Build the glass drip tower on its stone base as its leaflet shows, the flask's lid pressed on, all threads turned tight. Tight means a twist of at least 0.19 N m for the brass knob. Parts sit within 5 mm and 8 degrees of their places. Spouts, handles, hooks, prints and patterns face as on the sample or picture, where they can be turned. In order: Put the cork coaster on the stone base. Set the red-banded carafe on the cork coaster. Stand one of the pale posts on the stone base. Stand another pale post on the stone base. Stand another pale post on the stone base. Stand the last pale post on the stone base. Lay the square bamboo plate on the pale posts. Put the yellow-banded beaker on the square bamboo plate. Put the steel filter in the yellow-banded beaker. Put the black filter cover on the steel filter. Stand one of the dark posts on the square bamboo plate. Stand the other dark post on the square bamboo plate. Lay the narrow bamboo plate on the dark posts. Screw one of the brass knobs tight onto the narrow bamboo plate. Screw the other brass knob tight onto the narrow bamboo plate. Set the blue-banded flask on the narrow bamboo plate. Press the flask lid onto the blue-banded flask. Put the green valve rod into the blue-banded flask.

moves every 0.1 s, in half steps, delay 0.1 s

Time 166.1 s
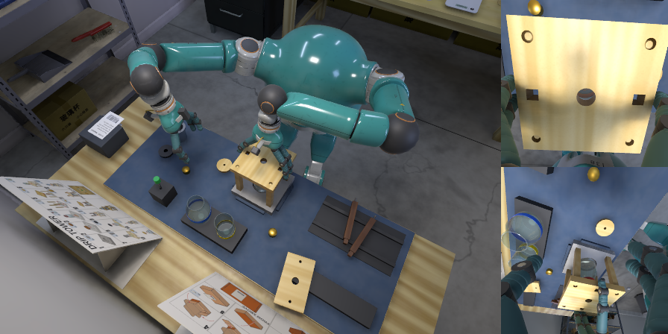C558 R447675382525597497513500599100t500441645i512558647m488558647e412653446 L500693374493599488414501552126t500587638i512417641m488417640e575639359

Lt500504497m500493496
R508496485501500502500t500510500i500492500m500493500 L500492500t500500501i500498498m500499500
R522488457500498506500t500514500i500489500m500489500 L500478500e504484507
R535494432501496510500i500489500m500489500e538482429 L510462497501486504500
R542512417502494512500i500491500m500490500e547480424 L524446490504462505500t500499500
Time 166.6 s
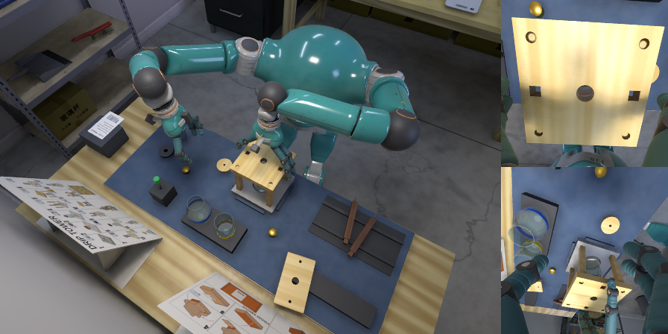C558 R451673373522598498512500599080t500452645i512549647m488549647e416652437 L501688374493599488412500548126t500591636i512412637m488411637e576636360

R545526412500494513500t500503500i500496500m500496500e552486422 L542450482504442507500t500499500
R543536412500496513500t500499501i500500499m500500499 L563474473505432509500
R543538414500496513500t500501500i500493499m500493499 L575500467506428511500t500489507i500506505m500509506
R543540414498494513500t500499500i500498500m500498500 L579514464508428510500t500488508i500509507m500512508
R542546415498494513500t500502499i500497500m500497500 L579522466508428510500t500488508i500510507m500512508
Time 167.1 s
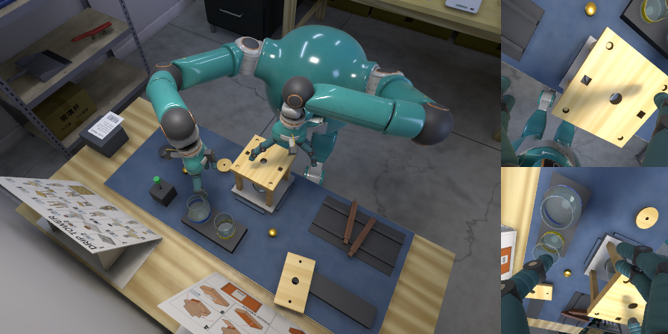C558 R462683349510600499507500600070t500454646i512542646m488542646e433651415 L518683366492599488401490487126t500583641i512416640m488417641e595633359

R540548417500496513500t500515499i500490500m500490500 L575526467507428508500t500489504i500512506m500512505e585506504
R534552430500496513500t500502500i500501500m500501500 L575530467507426508500t500490502i500513504m500513503
R526554450499496511500 L575530467506426511500i500511502m500512501
R515544470500496506500 L575530467506428511500t500498500i500512501m500513500
R504520488 L574530468507428508500t500499500i500513500m500512500
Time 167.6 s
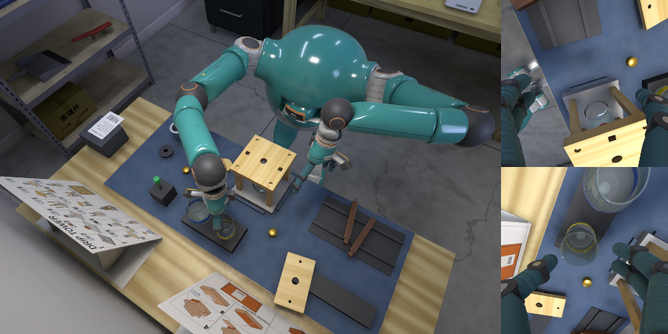C558 R470696333500600501503499600067t500457646i512542646m488542646e450656402 L539691357490599487434484426118t500570645i512433646m488436647e619637362

L574530468507428508500t500497500i500512500m500505500
L574530468508428510500t500490500i500505500m500505500
L575530467508428510500t500489500i500504500e571520531
L575530467508428510500t500489500e566518535
L574530468508428510500t500495502i500509501m500507501e562520536
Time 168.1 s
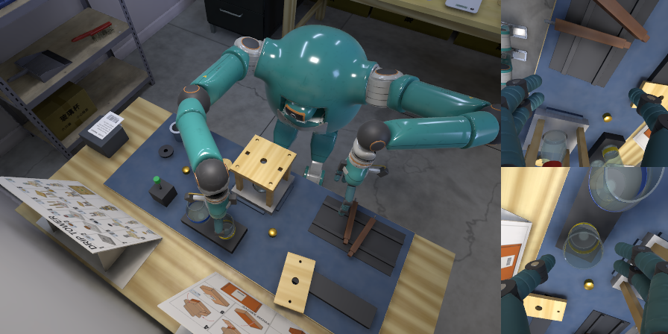C558 R470697332500600500502500600069t500457645i512543646m488543646e450656402 L560699348490599488499487401098t500559646i512444646m488444646e639643369

L574534468508428510500t500501500i500501500m500501500e556522536
L574536468508428510500t500499500
L572540468508428510500t500491500i500505500m500506500
L563544473507432508500t500498499i500498500m500499500
L548550480507438508500
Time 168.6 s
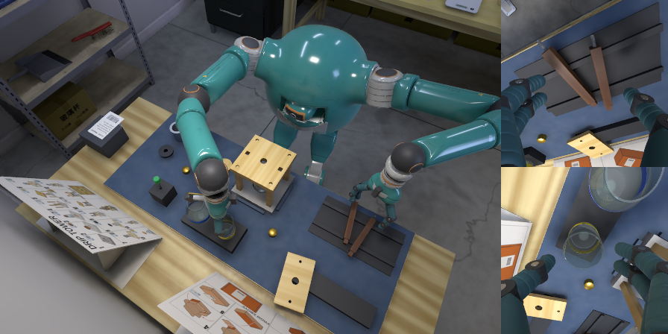C558 R470697332500600500502500600069t500457645i512543646m488543646e450656402 L579710340489599487563497422087t500553646i512449647m488449647e653650379

R500500500 L529542486506456506500
L513520494503480501500
hold
hold
hold
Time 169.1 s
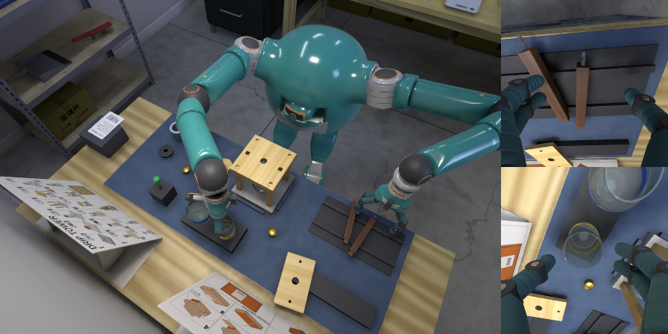C558 R470697332500600500502500600069t500457645i512543646m488543646e450656402 L583715338489599488577500437094t500556645i512445647m488446647e655651381

R501520497
R501540497500502500500
R499540498
R498526501
R500514500
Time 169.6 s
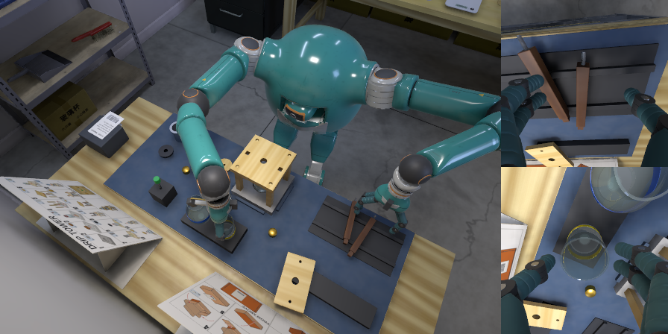C558 R470704332500600500503500600069t500457645i512543646m488543646e448660402 L583715338489599487577500436094t500556645i512445647m488446647e655651381

R500504500
hold
Rt500504500i500496500m500496500
Rt500505500i500495500m500495500
Ri500495500m500495500
Rt500505500i500495500m500495500
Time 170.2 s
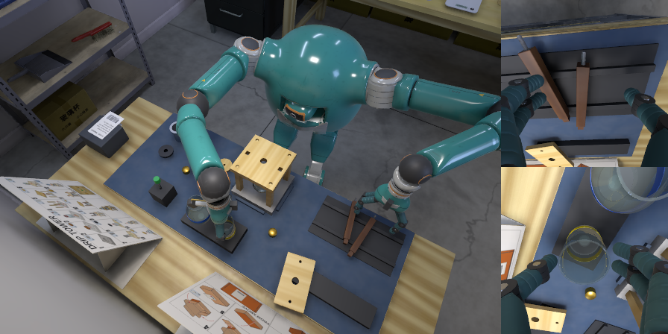C558 R470705332500600500503500600061t500460646i512539646m488539646e448661402 L583715338489599487577500436094t500556645i512445647m488446647e655651381

Rt500505500i500495500m500495500
Rt500505500i500495500m500495500
Rt500505500i500495500m500495500
Rt500505500i500495500m500495500
Rt500501500i500499500m500499500
Rt500509498i500494499m500494499
Rt500517496i500488498m500488498
Rt500523493i500483496m500483496
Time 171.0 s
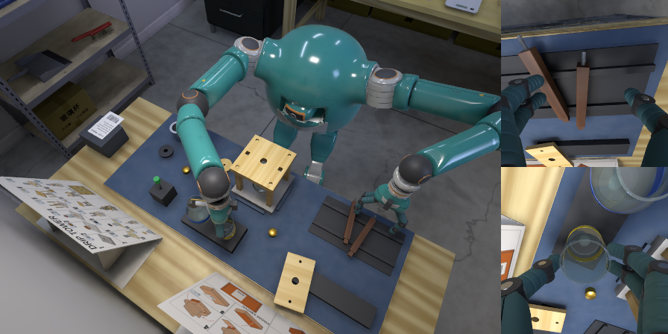C558 R470705332500600500503500600049t500467645i512533646m488533647e448661402 L583715338489599487577500436094t500556645i512445647m488446647e655651381

R500498500i500483496 Lt500495500i500504500m500504500
R503486503t500523493i500482496m500482496 Lt500487500i500511500m500511500
R504468507 Li500512500m500511500
R508442512t500522494e502464508 Li500512500m500512500e500502500
R513420519 Lt500496500i500512500m500512500
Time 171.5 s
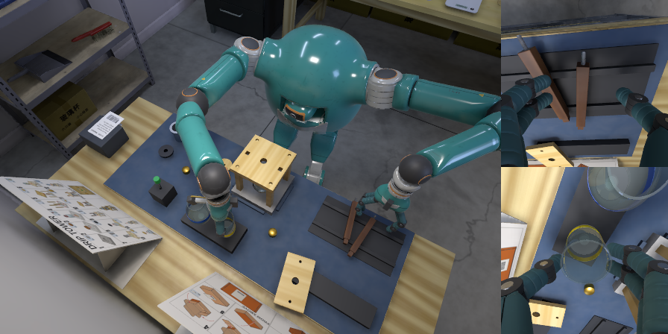C558 R471698333500600500503500600048t500468645i512533646m488533646e449657402 L583715338490599488577500436071t500544645i512457647m488457647e655651381

R518408530 Lt500497500i500511500m500511500
R523406537 Lt500495500i500505500m500505500
R527410544e499440523 Lt500495500i500504500m500504500
R531416551e498428532 Lt500495500
R536422558e497434535 Lt500495500
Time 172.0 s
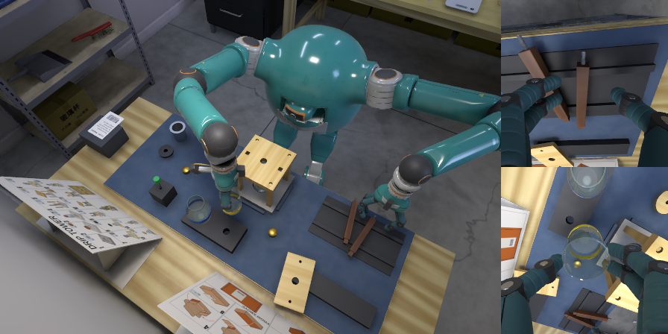C558 R478673344500600500503500600048t500468645i512533646m488533646e449641408 L583715338489599487577500436055t500539645i512466647m488466647e655651381

R539426563e499438536 Lt500499500
R543432568e497444537 Lt500496499i500504499m500504499
R548444570e495460531 Lt500498500i500501500m500500499
R555474572e491476524 Lt500496499i500503499m500503499
R560502573e487488519 Lt500499500i500499500m500498500
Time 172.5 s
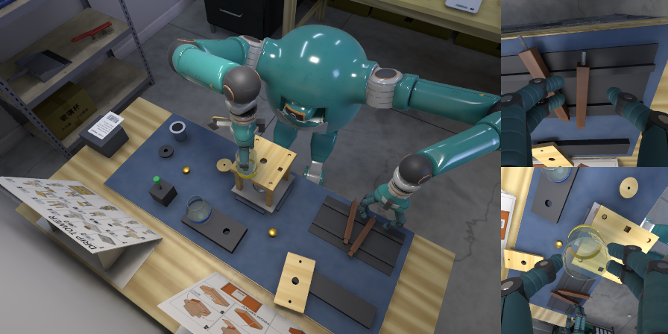C558 R491658364500600500503500600048t500468645i512533646m488533646e447628417 L583715338489599488577500436049t500534645i512469646m488469646e655651381

R553520565e486496515
R540528552e487500511
R522520529 Lt500500501
R507506508
Li500499500
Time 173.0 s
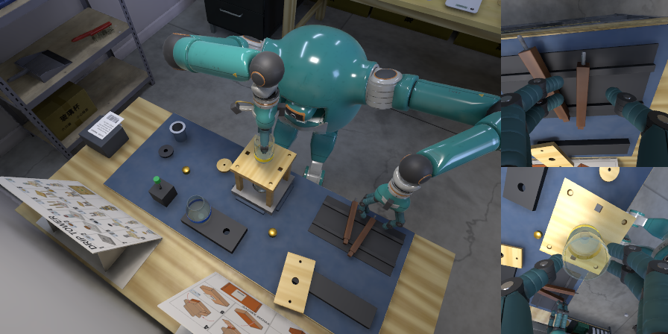C558 R500663375499600500503500600048t500468645i512533646m488533646e445628419 L583715338489599487577500436049t500534645i512468646m488467646e655651381

hold
hold
R497500499501500497500
R495504497503500497500
R497516497
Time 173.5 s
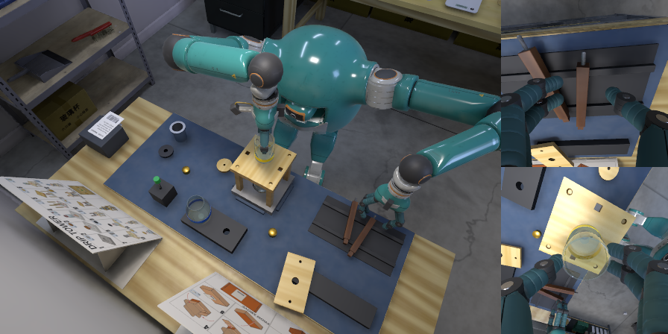C558 R499663375501600502503498600048t500468645i512533646m488533646e444628419 L583715338489599487577500436049t500534646i512467646m488467646e655651381

R499528498
R500526500
R500520500
R500510500
hold
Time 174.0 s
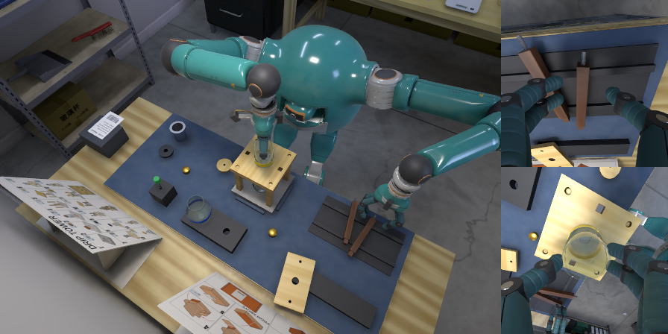C558 R499669374501600502503498600048t500468645i512533646m488533646e442631418 L583715338489599487577500436049t500534646i512467646m488467646e655651381

hold
Rt500516496i500486497m500486497
Rt500506499i500495499m500495499
Rt500499500i500501500m500501500
Rt500498500i500502500m500502500
Rt500497500i500503500m500503500
Rt500496500i500504500m500504500
Rt500492500i500508500m500508500
Rt500494500i500506500m500506500
Ri500503500m500503500
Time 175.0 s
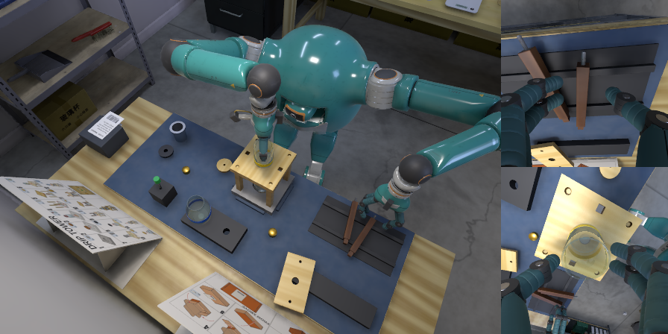C558 R499669374501600502503498600064t500459645i512540646m488540647e442631418 L583715338489599487577500436049t500534646i512467646m488467646e655651381

hold
R500498500 Lt500496500i500504501m500504501
R500486500 Lt500488500i500512501m500511501
R497468503 Li500512500m500512500
R483452512500502500500 Lt500496499i500503499m500503499
R462448525500504500500t500497500i500502500m500503500e481478533 Lt500489497i500508498m500509498
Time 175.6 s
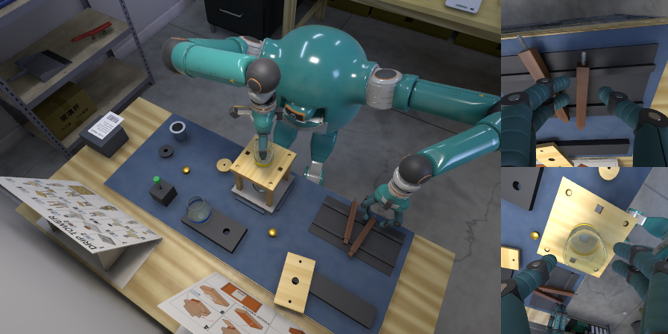C558 R497663375501600502504498600065t500458645i512541646m488541647e443629419 L583715338489599487577500436029t500523646i512477647m488477647e655651381

R440474541500506500500e455490550 Lt500497499i500503499m500502499
R423506555500508500500e433510560 Lt500490497i500508498m500508498
R416530557501508502500m500501500e427522566 Lt500503502i500500501m500500501
R417540556501506502500i500501500
R421544555500506500500 Lt500505502
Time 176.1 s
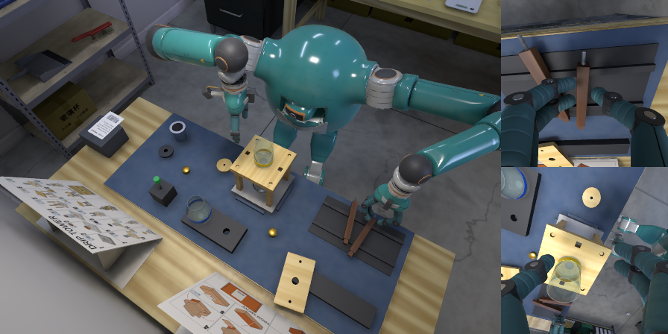C558 R477665389501600501510499599070t500456645i512543646m488543647e426632436 L583715338489599488577500436022t500519645i512481646m488481646e655651381

R423546553500508500500
R423546553501508502500
R423546555501506502500e457530588
R421546555500506500500e465530593
R421546553500506500500e472532595
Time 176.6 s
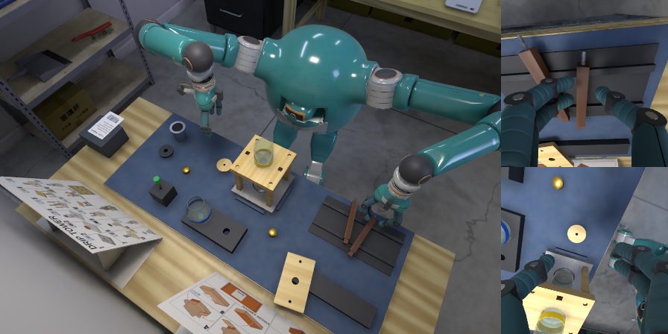C558 R456678404501600500517500599070t500456645i512543646m488543647e412642460 L583715338489599487577500436025t500521646i512480647m488480647e655651381

R421546553501508502500
R423546553501508502500
R423546555500506500500
R423548555500506500500
R424554552501508502500
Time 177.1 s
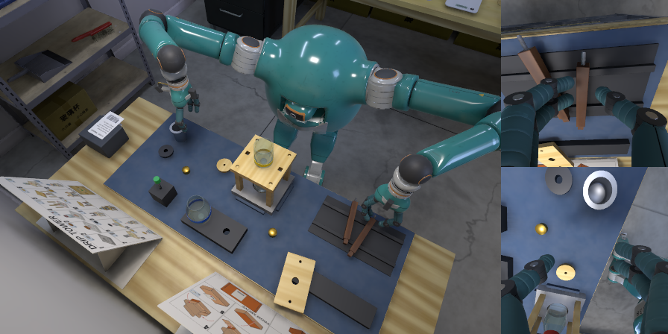C558 R434691419501600500523500597070t500456645i512543646m488543647e410650487 L583715338489599487577500436025t500521646i512480647m488480647e655651381

R430558548501508502500
R445558539
R464554526501504502500e511510541
R483534512e504508520
R494510502e500506506
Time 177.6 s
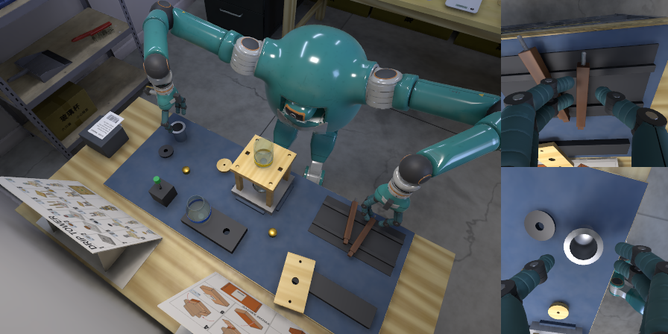C558 R422705428500600500528500596070t500456645i512543646m488543647e413653501 L583715338489599487577500436025t500521646i512480647m488480647e655651381

hold
hold
R502520499499500498500
R503540497
R501540497
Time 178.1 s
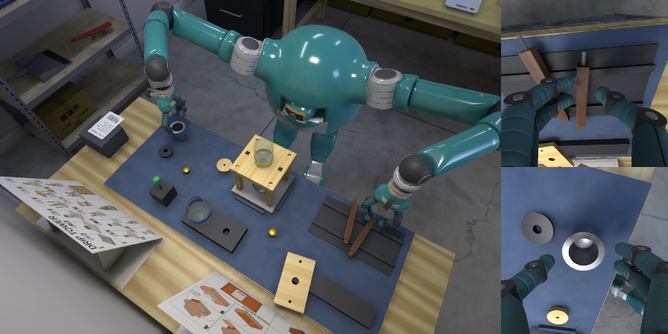C558 R422709428501600500528500596070t500456645i512543646m488543647e413653502 L583715338489599487577500436025t500521646i512480647m488480647e655651381

R501528497
R500516500
hold
R500500500
Rt500504500i500496500m500496500
Rt500505500i500495500m500495500
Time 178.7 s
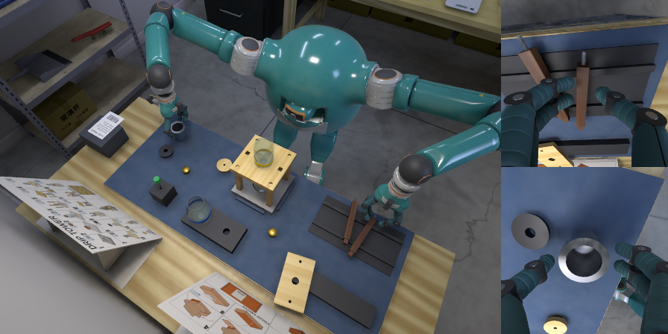C558 R422713428501600500528500596070t500456645i512543646m488543647e413653501 L583715338489599487577500436025t500521646i512480647m488480647e655651381

Rt500505500i500495500m500495500
Rt500505500i500495500m500495500
Rt500505500i500495500m500495500
Rt500505500i500495500m500495500
Rt500505500i500495500m500495500
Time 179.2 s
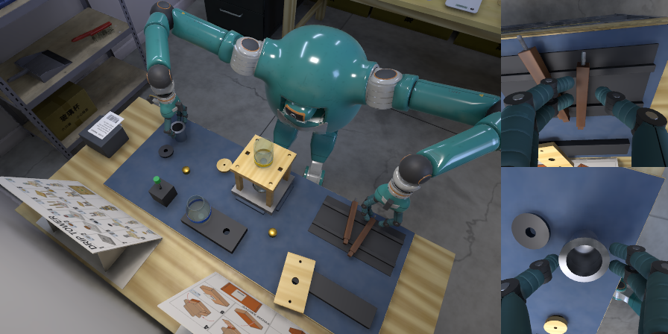C558 R422713427501600500528500596055t500464645i512535646m488536647e413653501 L583715338489599487577500436025t500521646i512480647m488480647e655651381

Rt500505500i500495500m500495500
Rt500499500i500495500m500499500
Rt500508499i500495499m500494499
Rt500517496i500489498m500488498
Rt500525493i500485496m500483496
R500498500t500523493i500484496
R500484500t500523494i500482496m500481496
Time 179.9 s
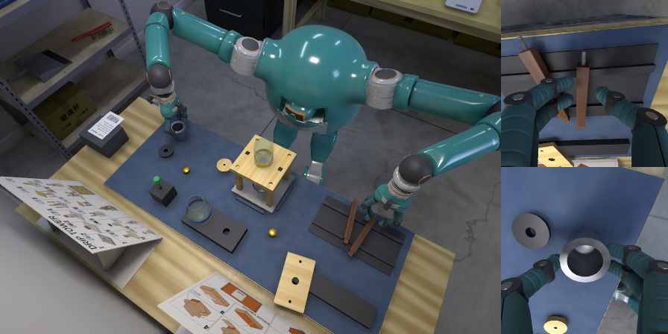C558 R422713427501600500528500596049t500467645i512532646m488533647e413653501 L583715338489599487577500436025t500521646i512480647m488480647e655651381

R503468497
R519450487t500522494
R537436473500502500500
R553430462
R562432457500500500500
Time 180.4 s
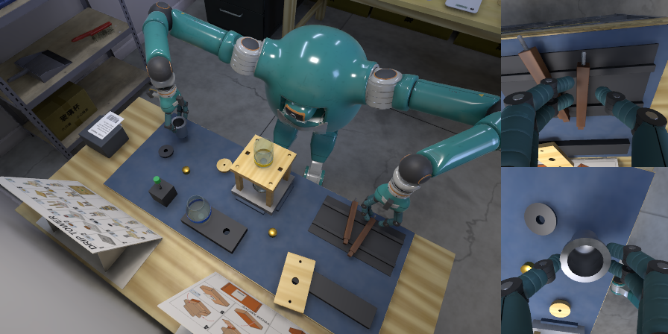C558 R427701424500600500529500596049t500467645i512532646m488533647e411652494 L583715338490599487577500436025t500521646i512480647m488480647e655651381

R565434455
R569436452
R569440452e501472411
R569440452e509466413
R570440452e516464413
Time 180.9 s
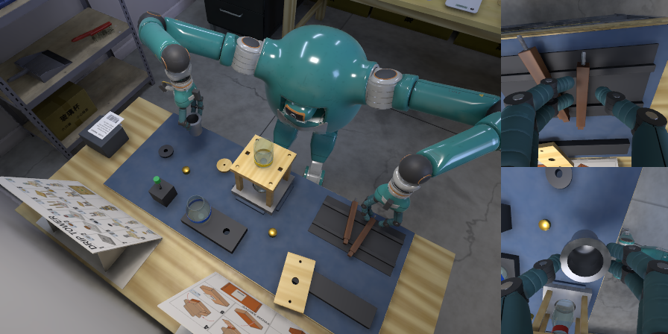C558 R446683411500600500529500596049t500467645i512532646m488533647e410645470 L583715338490599487577500436025t500521646i512480647m488480647e655651381

R570440452e524462412
R570440452
R569440452
R569440452
R569440452
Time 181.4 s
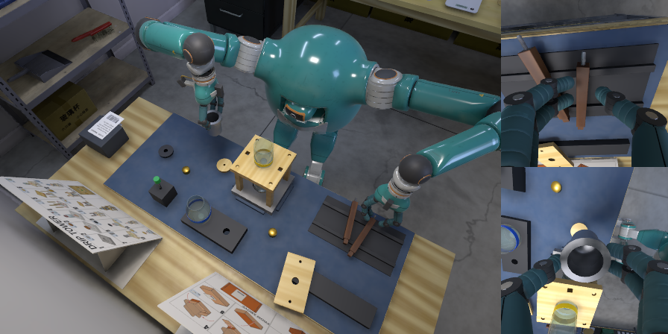C558 R465666398500600500529500596049t500467645i512532646m488533647e419634446 L583715338490599487577500436025t500521646i512480647m488480647e655651381

R569442452e559458435
R570442452e565456441
R570442452e569460442
R570446450e574466444
R574456449e579470447
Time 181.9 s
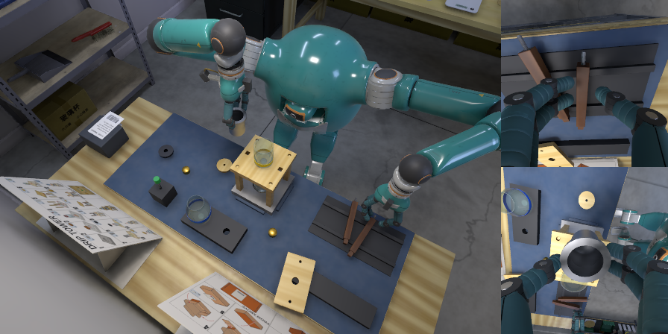C558 R484649385500600500528500596049t500467645i512532646m488533647e438623429 L583715338490599487577500436025t500521646i512480647m488480647e655651381

R574474450e578480449
R555510463e548496465
R530540477
R510532491
hold
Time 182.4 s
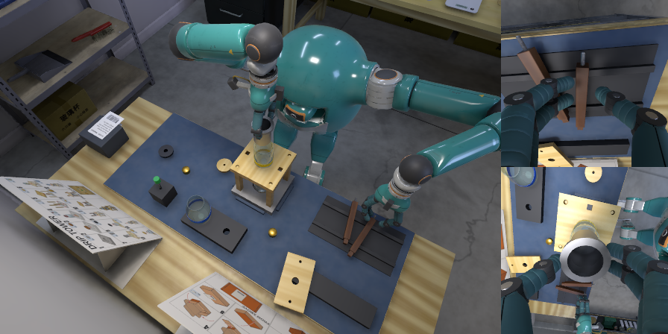C558 R499650375500600500529500596049t500467645i512532646m488533647e449623420 L583715338489599487577500436025t500521646i512480647m488480647e655651381

R501500502
hold
R500502500
R500508500502500499500
R503516501
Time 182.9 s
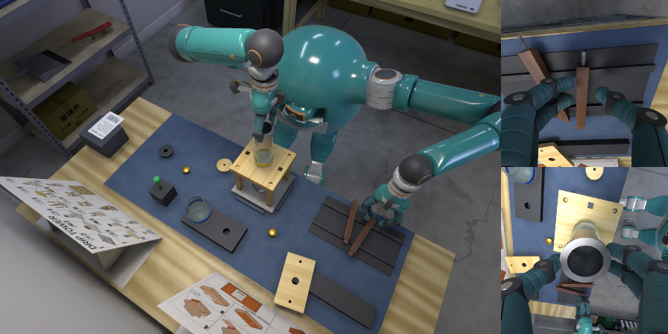C558 R499651375500600500528500596049t500467645i512532646m488533647e448623420 L583715338489599487577500436025t500521646i512480647m488480647e655651381

R503530501
R500542500
R500550500
R500548500e483514499
R500540500e487510500
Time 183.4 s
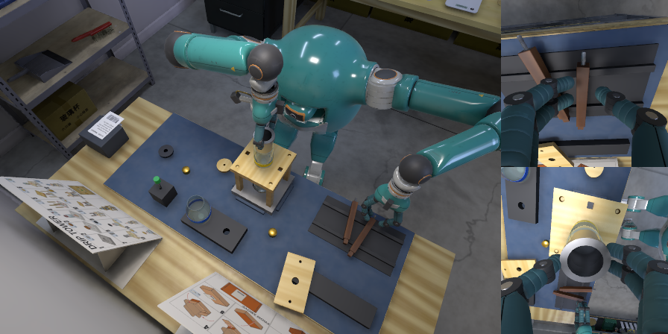C558 R499661375500600501529499596049t500467645i512532646m488533647e445627419 L583715338489599487577500436025t500521646i512480647m488480647e655651381

R501530502e491510499
R500524500502500499500e493510498
R500516500
hold
hold
